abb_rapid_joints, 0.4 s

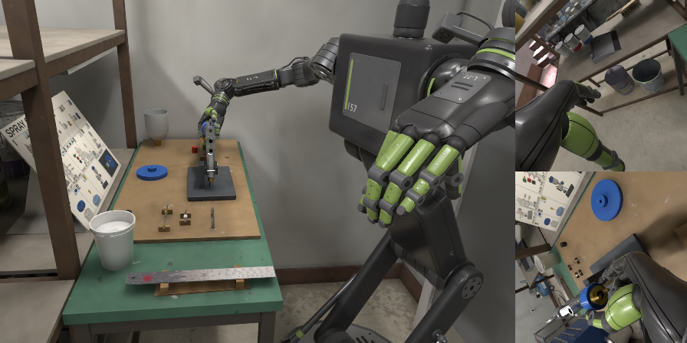R joints 127 114 -137 83 -41 74 -133, 319 -470 177, 23 97 1, 51 -11 -86, 28, tips 15 17 124, 15 76 125, 7 44 69, -10 42 62, -22 41 56. L joints 53 111 -31 130 98 -67 30, 332 385 352, 0 0 -100, -100 0 0, 96, tips 15 12 123, 21 -106 124, 4 -106 125, -13 -107 122, -28 -104 102. Torso joints 454. Base. Camera 637 653 534, -37 -84 -40, -92 39 4
T_ROB_R: MoveAbsJ [127.1,113.6,-137.1,82.9,-41.0,73.7,-133.4], vmax, fine, tool0;
T_ROB_R: g_MoveTo 28.0;
T_ROB_R: Set_thumb [15.5,16.9,124.2];
T_ROB_R: Set_index [15.4,75.7,125.2];
T_ROB_R: Set_middle [6.7,44.2,69.1];
T_ROB_R: Set_ring [-10.2,41.6,62.4];
T_ROB_R: Set_little [-21.8,40.6,56.2];
T_ROB_L: MoveAbsJ [53.3,111.1,-30.6,130.0,98.0,-67.2,29.9], vmax, fine, tool0;
T_ROB_L: g_MoveTo 96.0;
T_ROB_L: Set_thumb [15.0,12.0,123.1];
T_ROB_L: Set_index [21.1,-105.6,124.2];
T_ROB_L: Set_middle [3.9,-106.2,125.3];
T_ROB_L: Set_ring [-12.6,-106.9,121.5];
T_ROB_L: Set_little [-28.1,-104.4,102.2];
Set_torso [453.5];
Set_base [0.0,0.0,0.0];

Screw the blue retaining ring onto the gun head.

T_ROB_R: g_MoveTo 12.7;
T_ROB_R: Set_thumb [-4.3,28.2,124.7];
T_ROB_R: Set_index [33.7,64.5,125.1];
T_ROB_R: Set_middle [6.7,44.2,68.4];
T_ROB_R: Set_ring [-10.3,41.6,62.6];
T_ROB_R: Set_little [-21.1,40.6,55.3];
